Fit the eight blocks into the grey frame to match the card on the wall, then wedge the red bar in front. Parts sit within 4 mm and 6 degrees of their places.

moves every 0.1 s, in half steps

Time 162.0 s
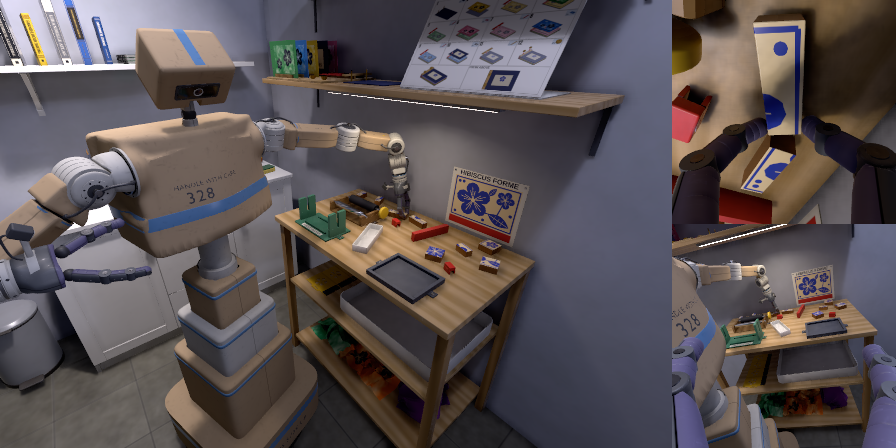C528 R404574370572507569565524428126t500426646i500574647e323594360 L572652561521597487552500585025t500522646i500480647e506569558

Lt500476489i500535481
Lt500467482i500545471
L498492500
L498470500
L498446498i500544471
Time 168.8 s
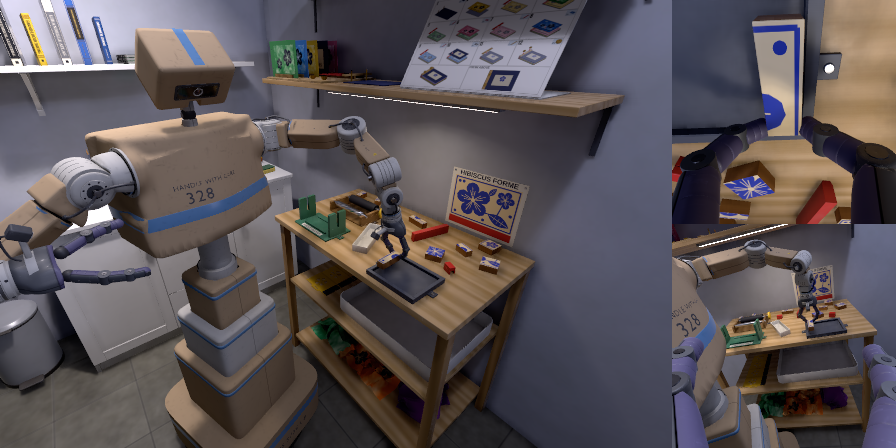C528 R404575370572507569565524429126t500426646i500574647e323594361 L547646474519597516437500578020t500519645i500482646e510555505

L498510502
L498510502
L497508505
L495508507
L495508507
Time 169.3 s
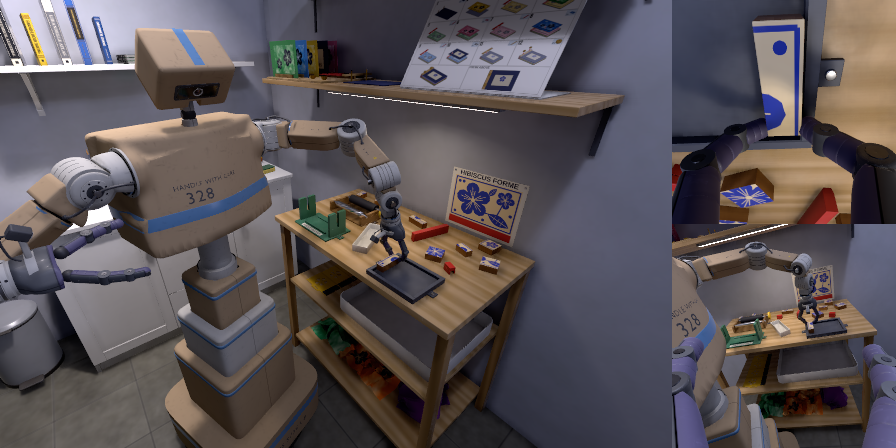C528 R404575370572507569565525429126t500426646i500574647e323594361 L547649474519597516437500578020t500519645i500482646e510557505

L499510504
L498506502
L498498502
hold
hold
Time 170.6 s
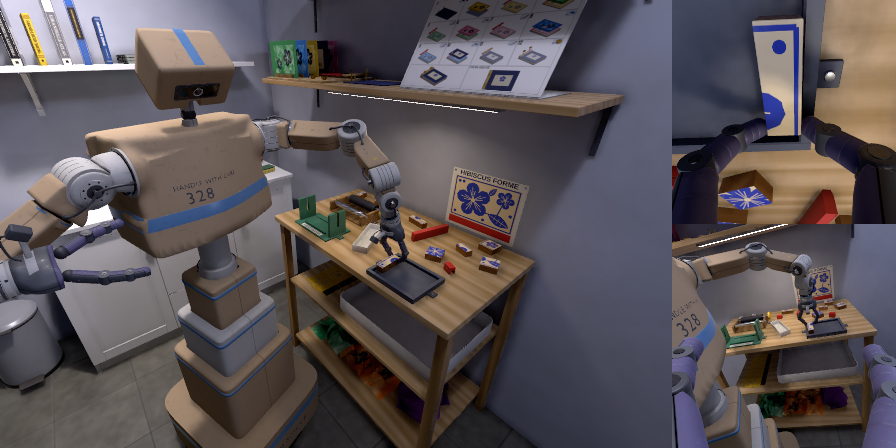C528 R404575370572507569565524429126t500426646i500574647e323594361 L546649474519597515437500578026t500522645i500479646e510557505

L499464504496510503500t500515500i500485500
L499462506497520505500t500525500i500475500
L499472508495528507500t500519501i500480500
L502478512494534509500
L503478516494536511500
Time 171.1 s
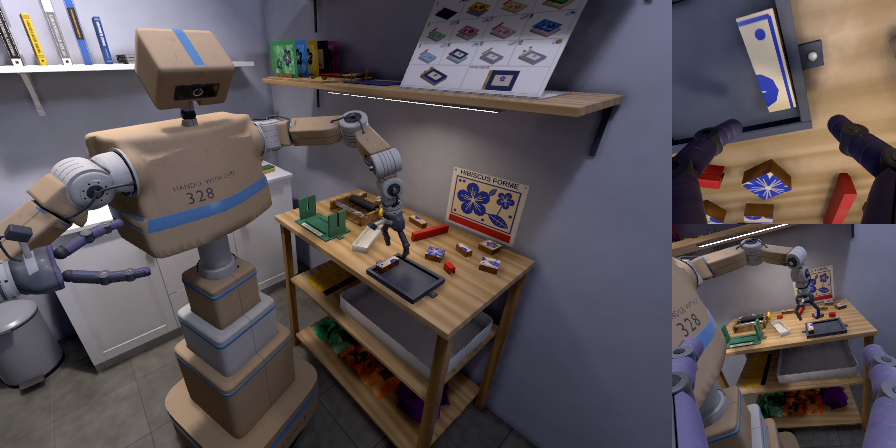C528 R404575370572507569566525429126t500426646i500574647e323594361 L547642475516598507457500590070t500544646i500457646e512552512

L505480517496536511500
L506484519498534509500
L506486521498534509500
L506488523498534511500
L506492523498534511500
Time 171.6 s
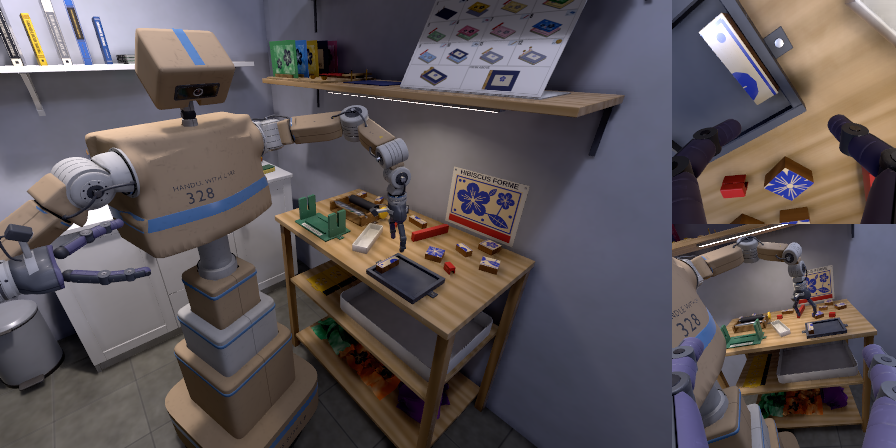C528 R404575370572507569566524429126t500426646i500574647e323594361 L548638479509600502484500599071t500544646i500457646e513549519

L506494523498534511500
L507496525500534510500
L507496525500534510500
L506496523502534512500
L506498523502534512500
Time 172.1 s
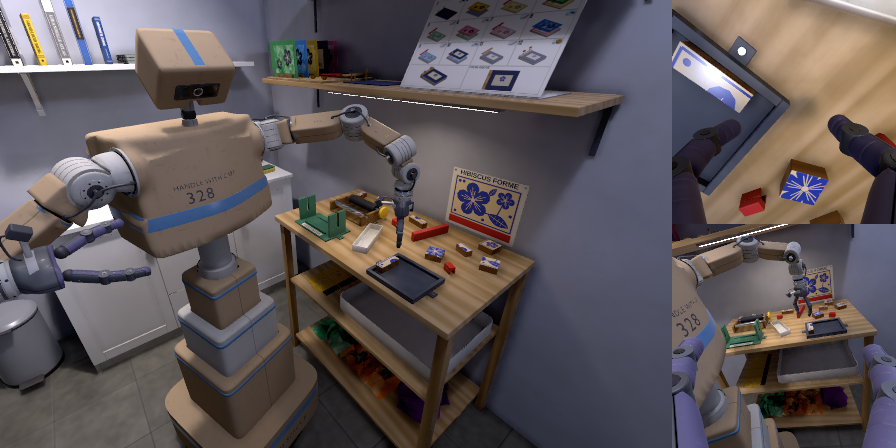C528 R404575370572507569565524428126t500426646i500574647e323594361 L550638486498600500519500598071t500544646i500457646e513548519

L506500523504536509500
L506500523504536509500
L506498523504534509500
L506498523504534509500
L506498523506534509500
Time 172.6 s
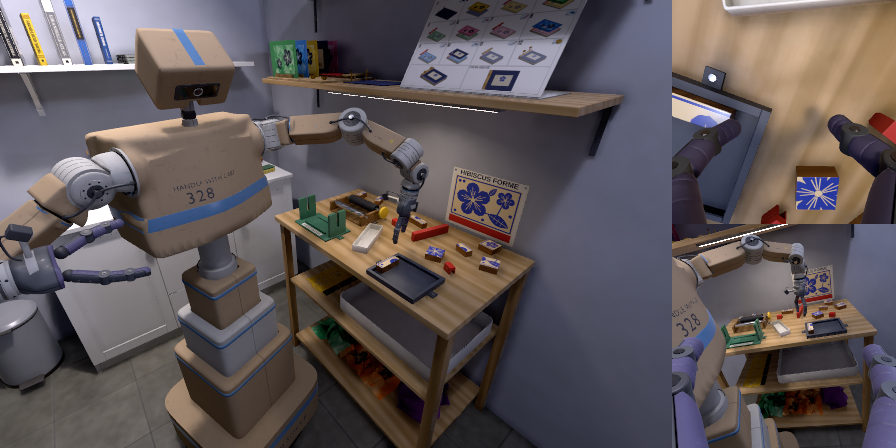C528 R404575370572507569565524428126t500426646i500574647e323594361 L552638491489599506549500587071t500544646i500457646e512550512

L506498521505534507500e491528453
L504496520505528505500e487544452
L499498514505520503500e487550452
L493500507502512502500e490536467
hold
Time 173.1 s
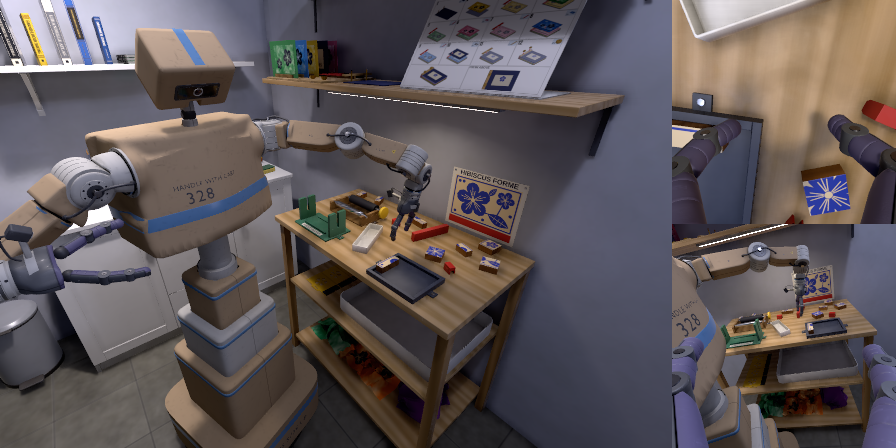C528 R404575370572507569565524428126t500426646i500574647e323594361 L553638494487599511565500576071t500544646i500457646e509559501

hold
hold
L497498505
B505499500
B513497500
B523495500
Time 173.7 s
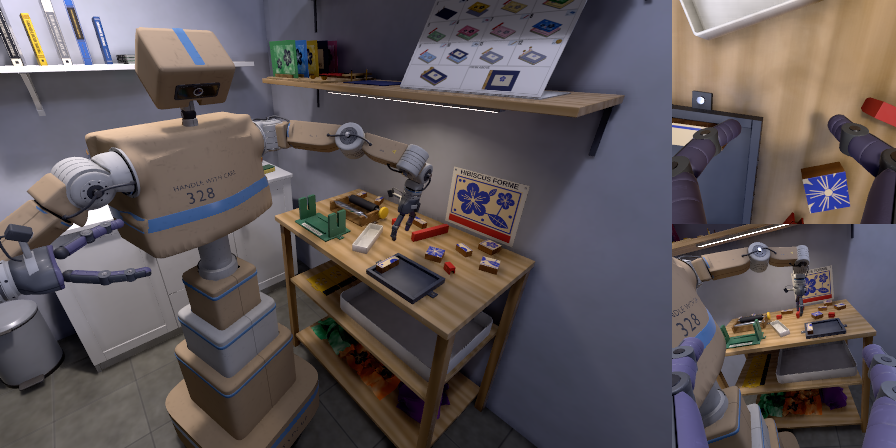C528 R405574369572507569566524428126t500426646i500574647e324594359 L554637493487599511565500576071t500544646i500457646e511559499

B531494500
B536493500
B540492500
B540492500
B539492500
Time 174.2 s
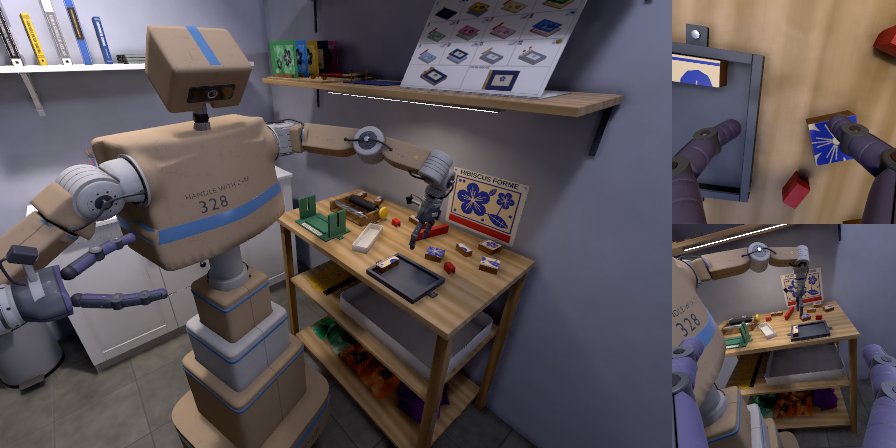C528 R419575354572507569565525428126t500426646i500574647e337594345 L568638479487599511565500576071t500544646i500457646e524559485

B534493500
B528495500
B519497500
B509498500
hold
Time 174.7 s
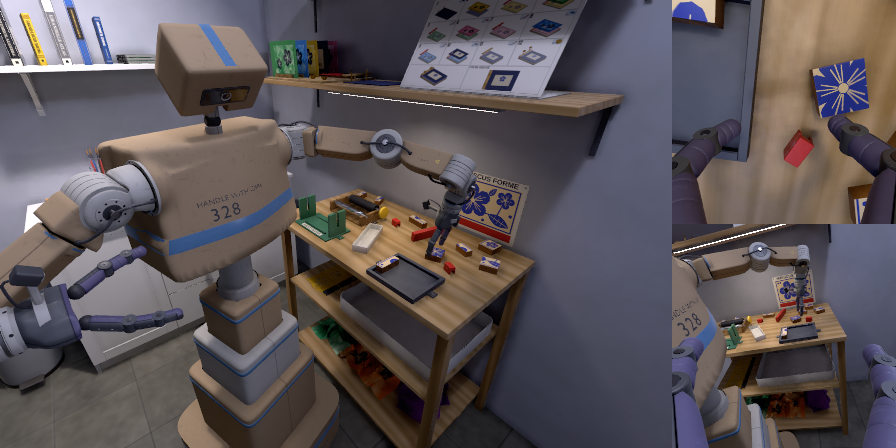C528 R428575345572507569565525429126t500426646i500574647e346594336 L578638470487598512565500576071t500544646i500457646e533559477

hold
hold
hold
hold
hold
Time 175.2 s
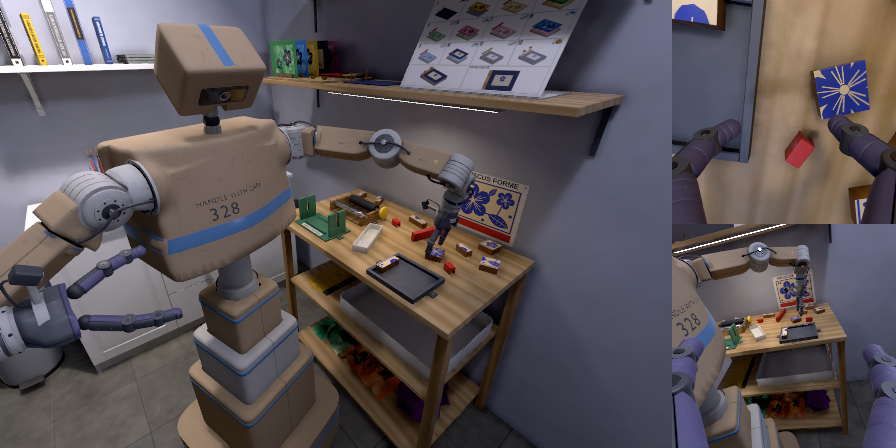C528 R428575345572507569566525429126t500426646i500574647e346594336 L577638470487599511565500576071t500544646i500457646e533559476

hold
L501498506497508496500e505490515
L507500507494518491500
L516500507492526487500
L520498507491530483500
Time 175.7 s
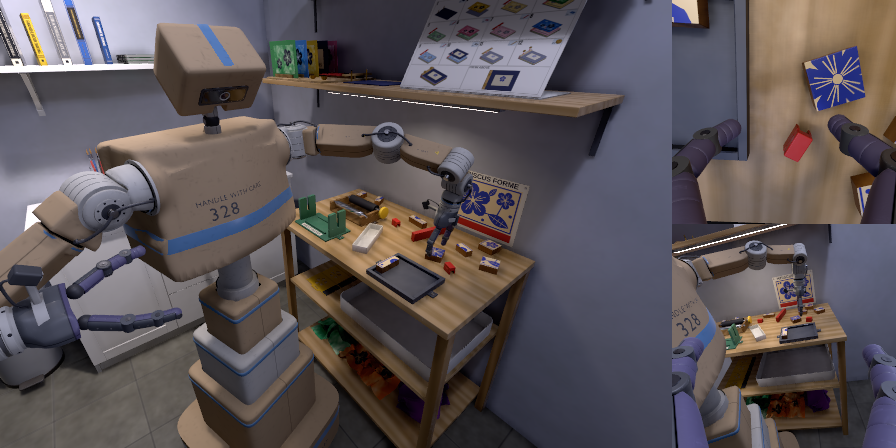C528 R428575345572507569566525429126t500426646i500574647e346594336 L579638470492599510571499570071t500544646i500457646e535556484

L520498507490532481500
L521496506490532481500
L521498506495532483500
L521498506497532484500
L524500508502534489500
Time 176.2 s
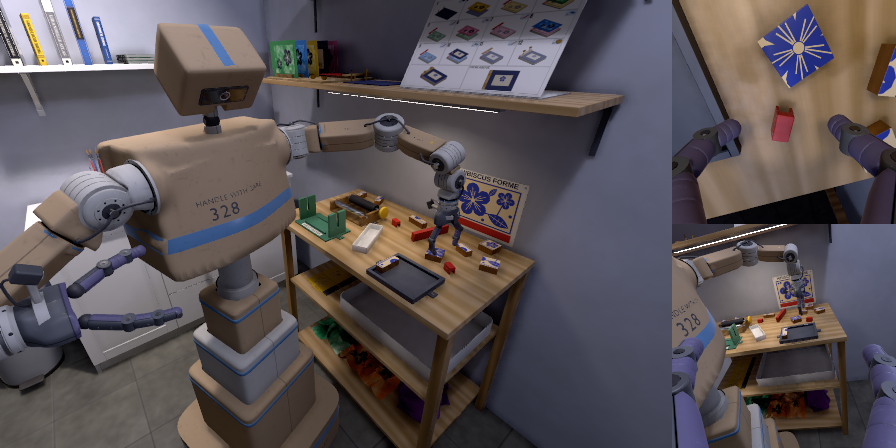C528 R428575345572507569566524429126t500426646i500574647e346594336 L585638471510599503588490547071t500544646i500457646e537552500

L526500511509536492500
L525500512513534496500
L523500514513534496500
L516502519513534496500
L511502526515534495500
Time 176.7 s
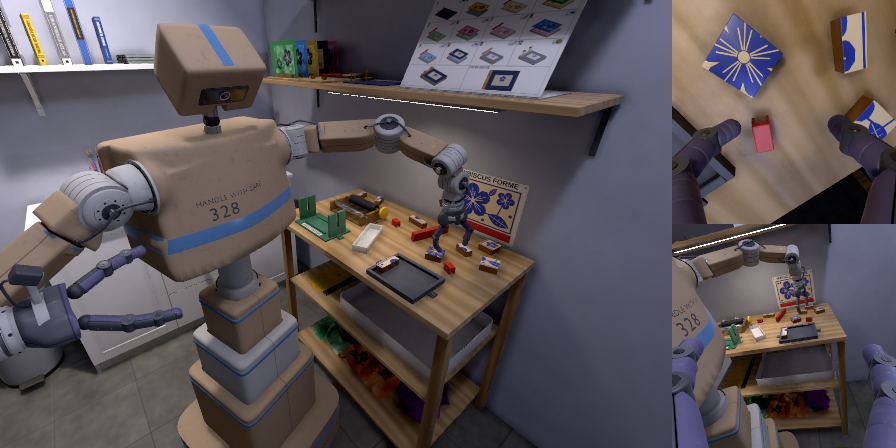C528 R428575345572507569565525428126t500426646i500574647e346594336 L593639474517598508598482512071t500544646i500457646e537552496

L497502529515534493500
L487502527515534495500
L482500524518530499500
L479500520523526502500
L480500514527524503500
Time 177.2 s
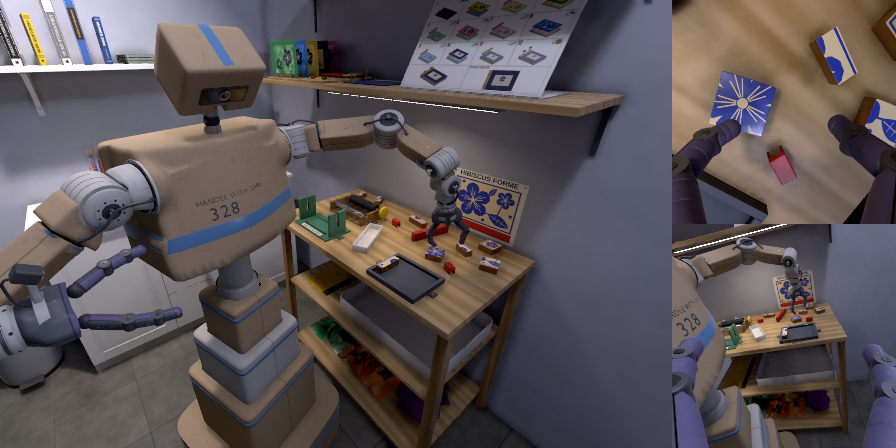C528 R428575345572507569565524429126t500426646i500574647e346594336 L591640481523595519596480481071t500544646i500457646e537550499

L480500512529522505500
L482500511529522505500
L480500512531522504500
L479500510531522502500
L479500510529522503500
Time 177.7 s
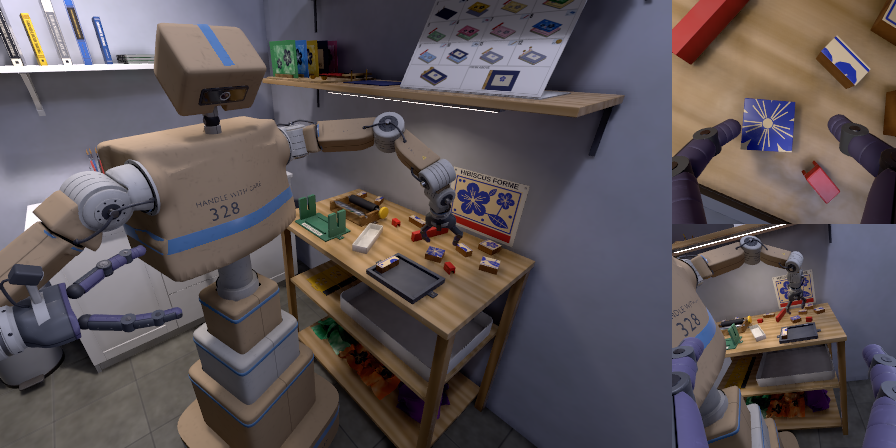C528 R428575345572507569565524428126t500426646i500574647e346594336 L586640484526588539590492457071t500544646i500457646e536550489

L483500509523518502500
L487500506516512501500
L493500505510508500500
hold
hold
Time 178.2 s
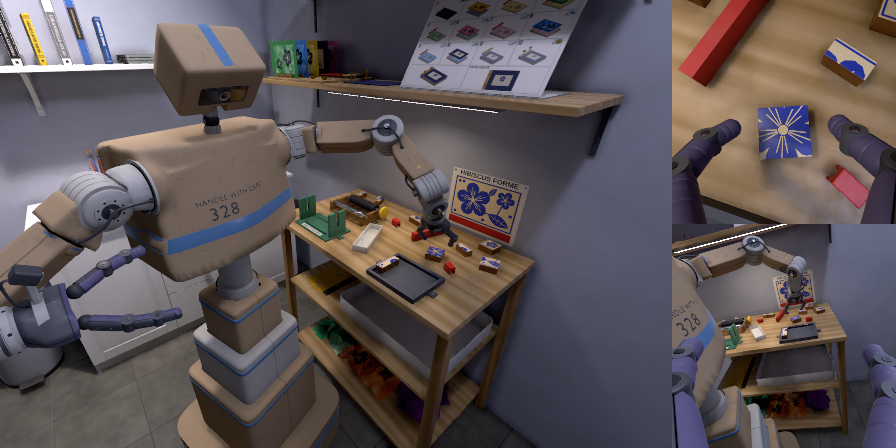C528 R428575345572507569565525429126t500426646i500574647e346594336 L583640485530583547585499447071t500544646i500457646e535551485

hold
L496514501500498500500t500497500i500505500
L496532501500496500500t500488499i500518498
L496540501t500495500i500508500
L496538499t500501500i500498501
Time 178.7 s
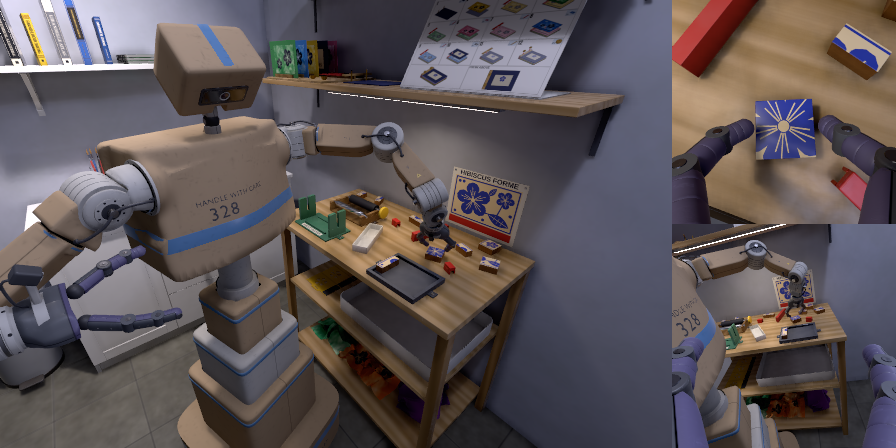C528 R428575345572507569565525428126t500426646i500574647e346594336 L583647485529583548586500449053t500537646i500468646e535556483

L496532501i500491501
L498524502
L498514502
hold
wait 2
Lt500495500i500505500
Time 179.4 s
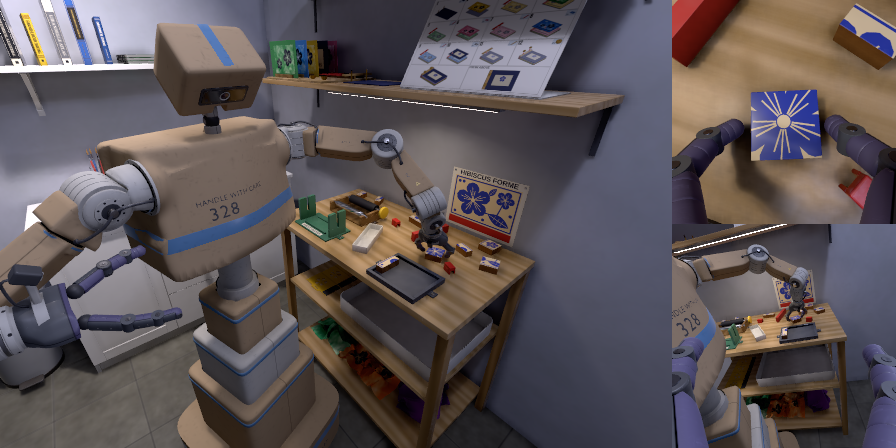C528 R428575345572507569565524429126t500426646i500574647e346594336 L583652484529583548586500449066t500541646i500459647e535560481

hold
Lt500495500i500505500
Lt500495500i500505500
Lt500495500i500505500
Lt500495500i500505500
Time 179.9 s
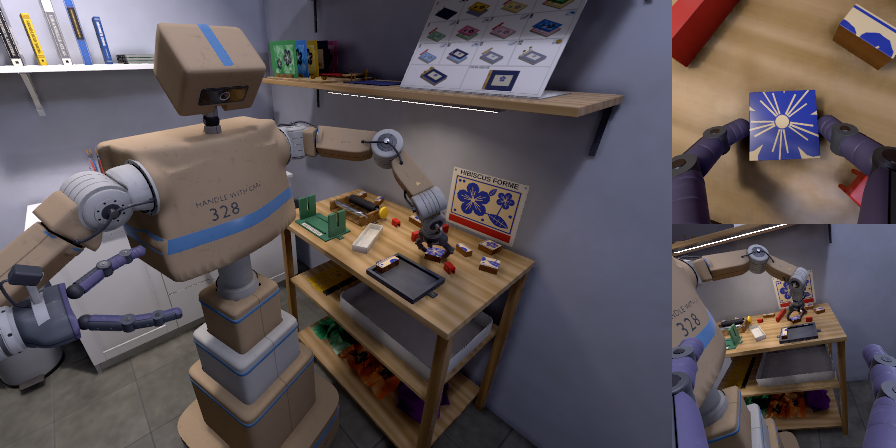C528 R428575345572507569565524428126t500426646i500574647e346594336 L583652484529583548586500449053t500534646i500465647e535560481

Lt500494499i500509499
Lt500481495i500528492
Lt500469489i500545481
Lt500465486i500549476
L499488504t500464486i500550476
L499472504
L498454502t500465486
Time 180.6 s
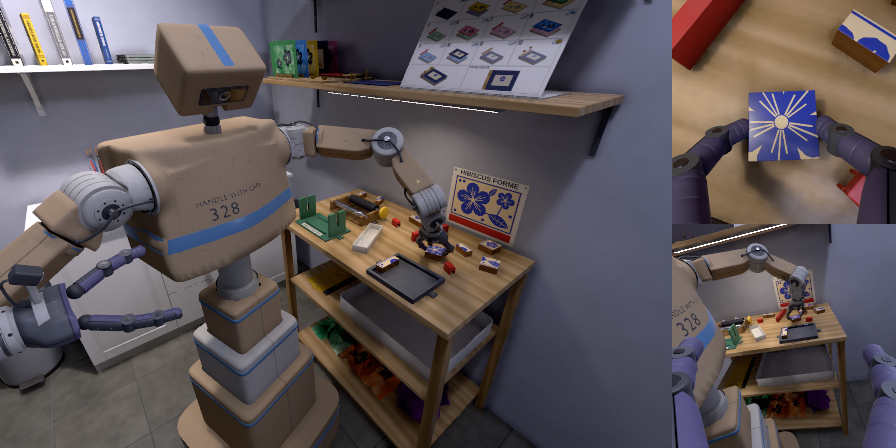C528 R428575345572507569565525429126t500426646i500574647e346594336 L583651485529583548586500449048t500532645i500467646e535558482

L498438502
L499436504
L498446502
L498464502
L499482504
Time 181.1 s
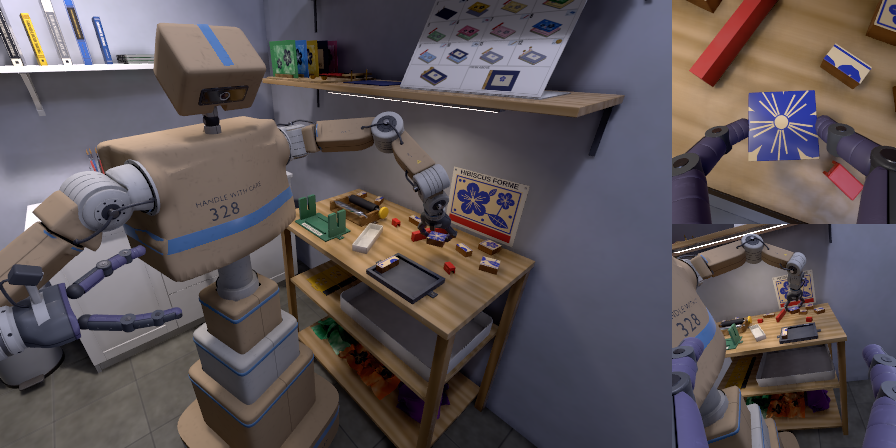C528 R428575345572507569566524429126t500426646i500574647e346594336 L583636484529583548586499449048t500532645i500467646e535549485

L498494502
L498498502500498500500
hold
hold
L498500502500502500500
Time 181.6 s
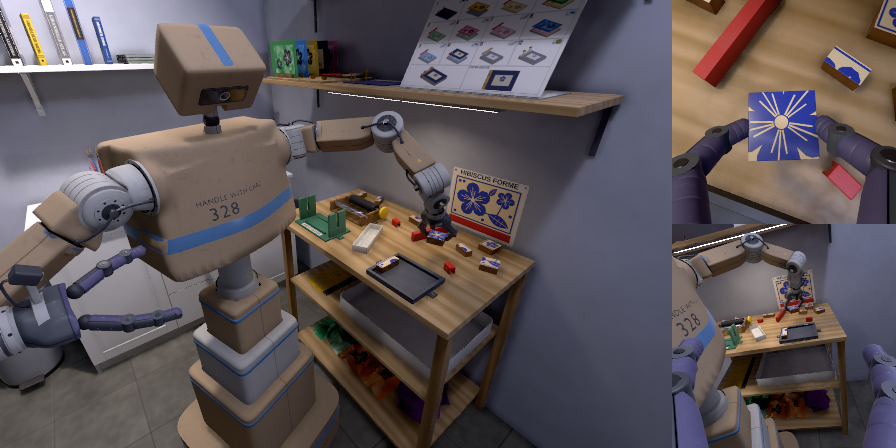C528 R428575345572507569565524428126t500426646i500574647e346594336 L583636484529583548586500449048t500532645i500467646e535549485

L494504503500508500500
L490512502500518500500
L486520499498532500500e509508539
L480526489500550502500e512520555
L480522477500566502500e510524567
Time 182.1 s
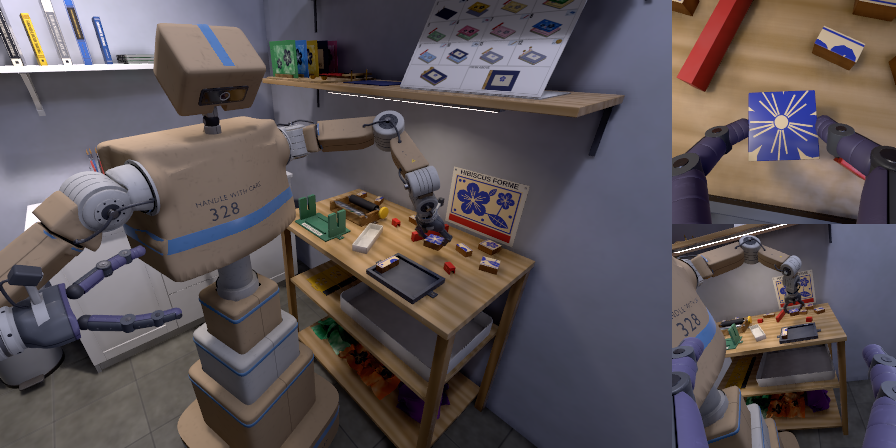C528 R428575345572507569566524429126t500426646i500574647e346594336 L580640483539583541572500431048t500532645i500467646e537550493

L483506462498578500500e508524576
L488484455498576500500e504524577
L495472462500560500500e499518561
L502474475500536498500e498508535
L502484489500516498500
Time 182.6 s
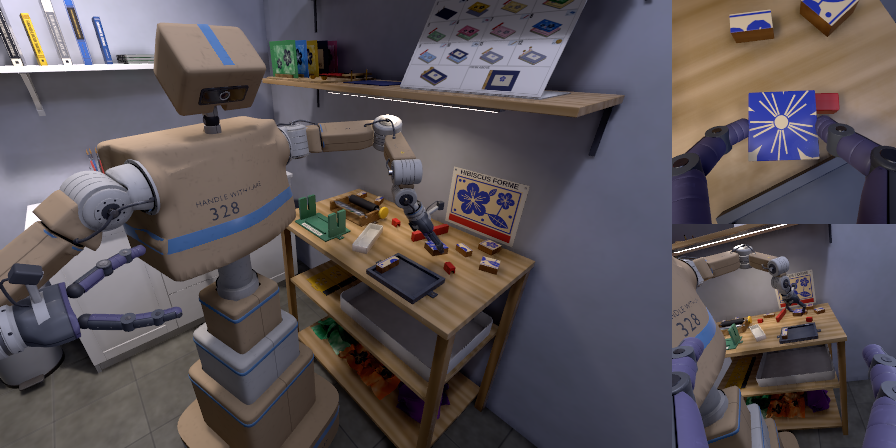C528 R428574345572507569566524429126t500426646i500574647e346594336 L578637473554583514524500403048t500532645i500467646e537555509

L500492498498506500500
hold
hold
B499500499
B492503493
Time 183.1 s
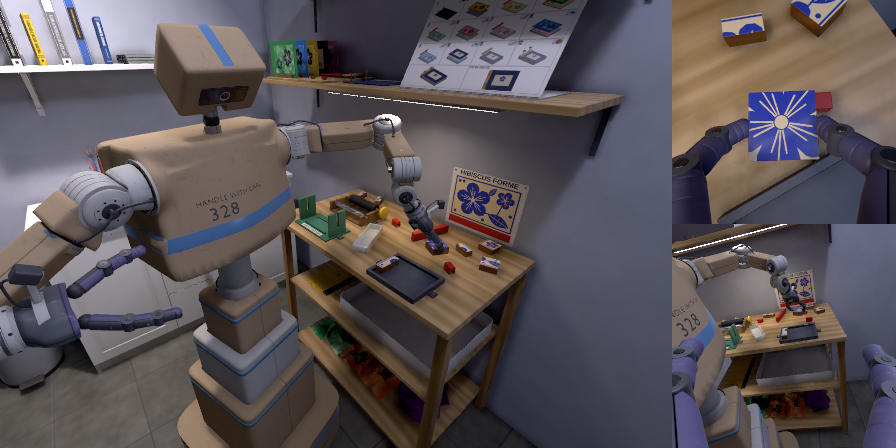C528 R428575345572507569565524428126t500426646i500574647e346594336 L578637472555583512521500402048t500532645i500467646e537555510

B481508483
B468514472
B457519464
B448523456
B445525452
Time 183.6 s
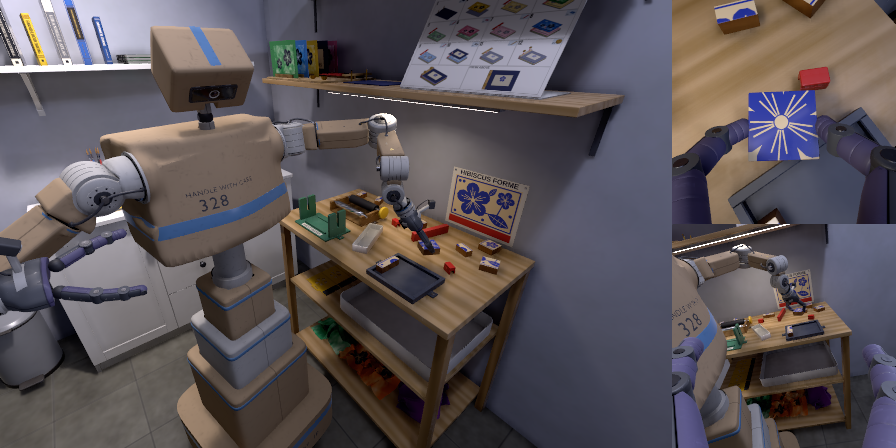C528 R407575362579507561558524422126t500426646i500574647e325595361 L570636472556583506511500401048t500532645i500467646e533554515

B443526450
B446524453
B451522458
B460518466
B470513474
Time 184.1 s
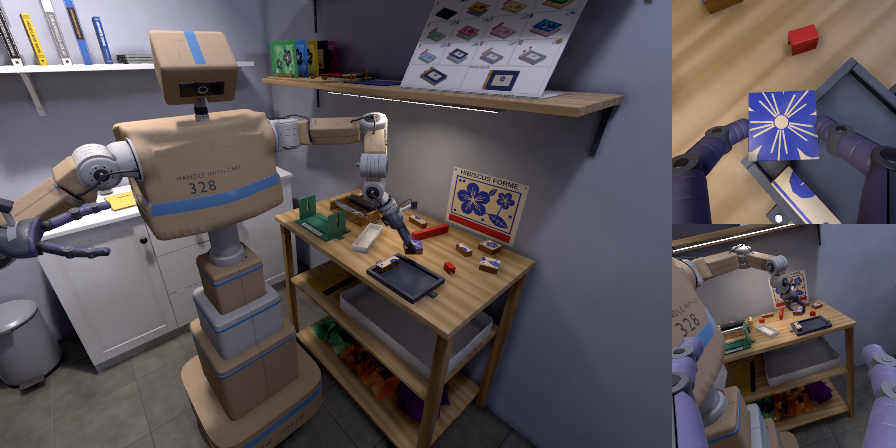C528 R379574391588507547544524414126t500426646i500574647e298594403 L558637473556583497494500400048t500532645i500467646e528555521

B484507486
hold
hold
hold
hold
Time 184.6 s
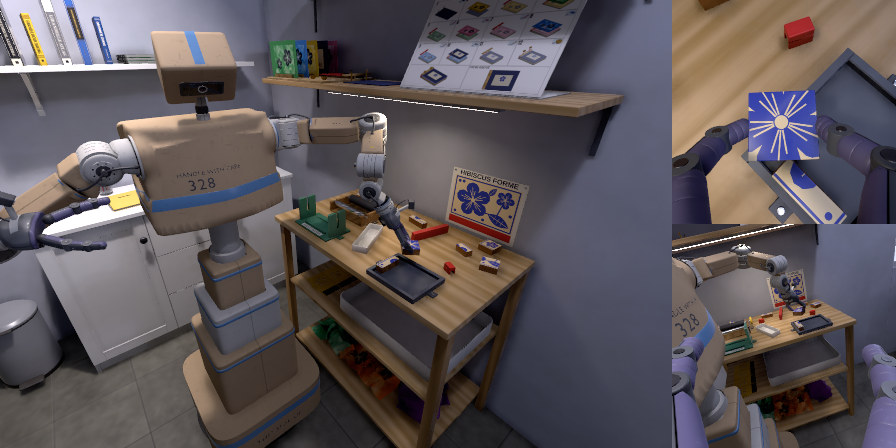C528 R376575395589507545542525413126t500426646i500574647e295594410 L557637473555583495492500400048t500532645i500467646e528555522

hold
hold
hold
hold
L496500499500510500500
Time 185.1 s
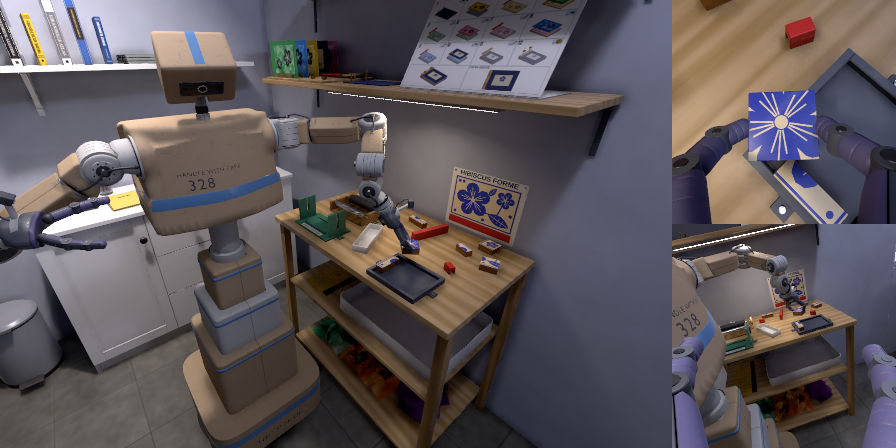C528 R376575395589507545542525413126t500426646i500574647e295594410 L556637473556583495492500400048t500532645i500467646e528555522

L493502495500520500500e503496514
L491504494500528500500
L490504492500534500500
L490504490498536500500
L490506490498536500500
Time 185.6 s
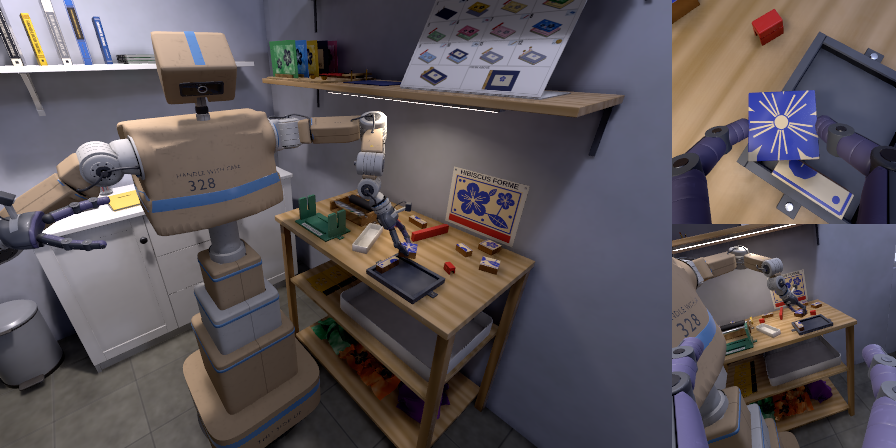C528 R375575395589507545542524413126t500426646i500574647e295594410 L554638470553583482467500406048t500532645i500467646e529555529

L488506490500536500500
L490506490500536500500
L490506490498536500500
L490506490498536500500
L490506490500538500500
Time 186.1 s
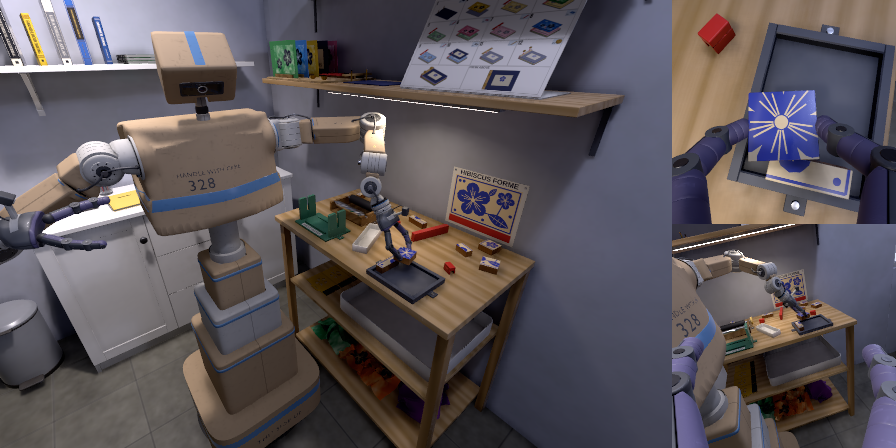C528 R376575395589507545542524413126t500426646i500574647e295594410 L551641467544583466438500421048t500532645i500467646e529557540

L490504490500536500500
L492504491500530500500
L495502495498520500500
L496500499498512500500
hold
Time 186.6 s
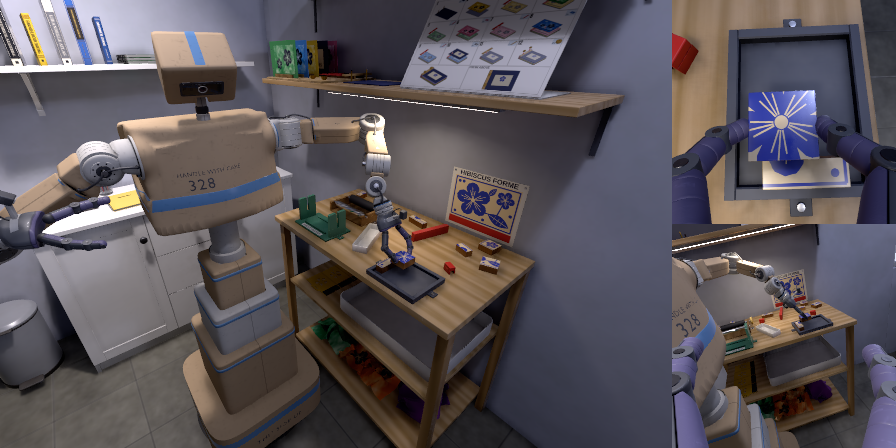C528 R376575395589507545542524413126t500426646i500574647e295594410 L549642464535583456422500437048t500532645i500467646e529559545

hold
hold
L498500500500498500500
L496502499
L493504497500498500500
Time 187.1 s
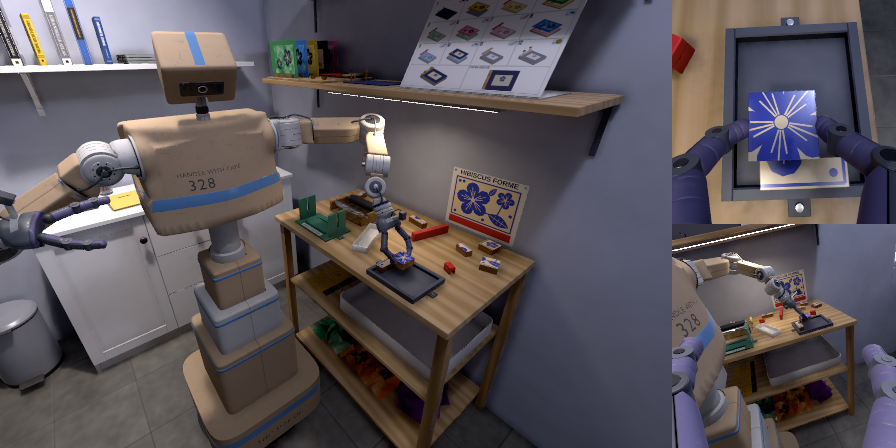C528 R376575395589507545542524413126t500426646i500574647e295594410 L549643464535583456422500437048t500532645i500467646e529559544

L495506497
L498508500
L498510502
L499510504
L499508504e501498494
